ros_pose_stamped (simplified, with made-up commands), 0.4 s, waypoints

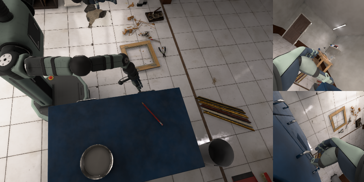R 656 -289 784, 39 -70 -60, 12 68 -72, 27, tips 13 20 104, 18 59 105, 3 61 105, -10 63 102. L 513 65 1137, 38 -92 11, -91 -40 -12, 81, tips 13 10 103, 18 -89 104, 3 -89 105, -11 -90 102. Camera 460 -681 1727, 17 37 -91, 98 -20 10
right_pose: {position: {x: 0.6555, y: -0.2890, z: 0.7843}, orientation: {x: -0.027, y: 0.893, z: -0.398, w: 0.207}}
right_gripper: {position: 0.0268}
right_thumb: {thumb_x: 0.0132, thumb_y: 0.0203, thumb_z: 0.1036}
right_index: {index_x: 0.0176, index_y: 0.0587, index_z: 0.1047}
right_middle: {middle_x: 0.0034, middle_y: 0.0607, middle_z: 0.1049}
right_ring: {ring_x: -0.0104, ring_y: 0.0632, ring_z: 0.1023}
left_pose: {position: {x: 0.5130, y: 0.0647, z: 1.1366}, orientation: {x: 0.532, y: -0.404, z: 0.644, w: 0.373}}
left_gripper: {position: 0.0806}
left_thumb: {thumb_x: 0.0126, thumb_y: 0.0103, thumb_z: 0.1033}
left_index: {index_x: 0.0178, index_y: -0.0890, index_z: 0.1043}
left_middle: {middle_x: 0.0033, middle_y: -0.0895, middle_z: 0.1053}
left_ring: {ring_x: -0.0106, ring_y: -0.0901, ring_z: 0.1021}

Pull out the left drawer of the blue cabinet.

right_pose: {position: {x: 0.6681, y: -0.3131, z: 0.7644}, orientation: {x: -0.027, y: 0.893, z: -0.397, w: 0.208}}
right_gripper: {position: 0.0345}
right_thumb: {thumb_x: 0.0128, thumb_y: 0.0156, thumb_z: 0.1045}
right_index: {index_x: 0.0176, index_y: 0.0623, index_z: 0.1054}
right_middle: {middle_x: 0.0034, middle_y: 0.0623, middle_z: 0.1052}
right_ring: {ring_x: -0.0104, ring_y: 0.0629, ring_z: 0.1023}
left_pose: {position: {x: 0.5130, y: 0.0648, z: 1.1366}, orientation: {x: 0.531, y: -0.404, z: 0.645, w: 0.373}}
